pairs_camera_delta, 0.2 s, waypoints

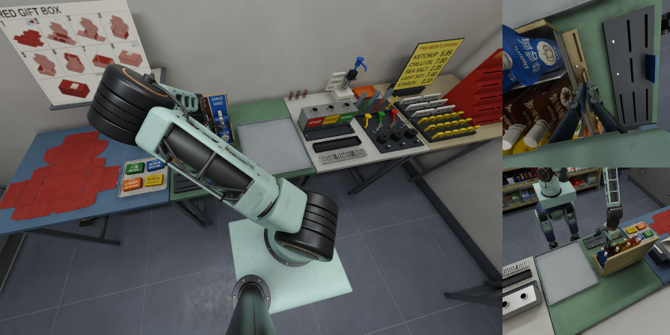R -205 -94 832, -1 46 89, 21 87 -45, 3. Base. Camera 757, 0 -50 -87

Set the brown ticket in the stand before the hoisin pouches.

position x=+1 y=+2 z=+3 grip=-3 | base forward=+0 left=+0 turn_left=+0.0
